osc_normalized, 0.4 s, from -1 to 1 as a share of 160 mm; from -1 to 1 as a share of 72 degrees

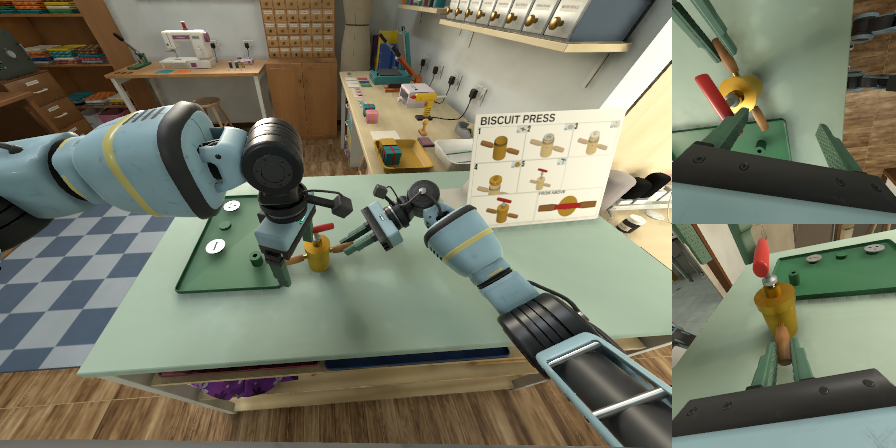R 554 -23 42, -28 83 -48, 95 32 0, 19. L 459 77 127, 1 -1 -100, -96 29 -1, 94. Base. Camera 208 1 472, 70 1 -71, 1 -100 0

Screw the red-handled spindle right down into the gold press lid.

[0.000, 0.000, 0.000, 0.000, 0.000, 0.000, 0.88, 0.261, 0.024, -0.009, 0.000, 0.000, 0.000, -0.71, 0.000, 0.000, 0.000]
